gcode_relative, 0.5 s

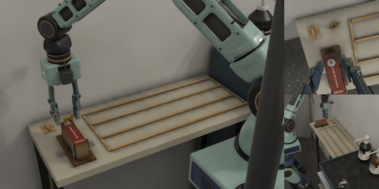R 504 318 92, 1 0 -100, 5 -100 0, 48. Base. Camera -452 579 738, 76 -41 -51, -48 -88 -1

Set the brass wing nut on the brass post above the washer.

G91 G1 X77.8 Y-26.7 Z-2.9 A0.1 B-2.6 C14.0 S48.1
